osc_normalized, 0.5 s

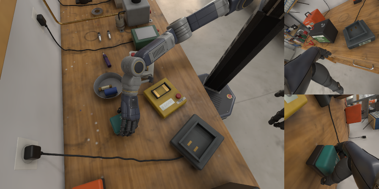R 765 -406 48, 47 -33 -82, 57 82 0, 87, tips 15 -4 124, 21 98 125, 4 98 125, -12 99 122, -28 99 105. L 496 56 172, 0 0 -100, -100 0 0, 96, tips 15 12 123, 21 -106 124, 4 -106 125, -13 -107 122, -28 -104 102. Camera 873 -252 627, -39 -23 -89, -49 87 -1

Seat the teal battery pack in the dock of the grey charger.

[0.000, 0.000, 0.000, 0.000, 0.000, 0.000, -0.55, 0.001, 0.049, 0.001, 0.000, -0.048, 0.001, 0.000, -0.048, 0.000, 0.000, -0.045, 0.000, 0.003, -0.020, 0.006, 0.000, 0.000, 0.000, 0.000, 0.000, 0.000, -1.00, 0.000, 0.000, 0.000, 0.000, 0.000, 0.000, 0.000, 0.000, 0.000, 0.000, 0.000, 0.000, 0.000, 0.000, 0.000]
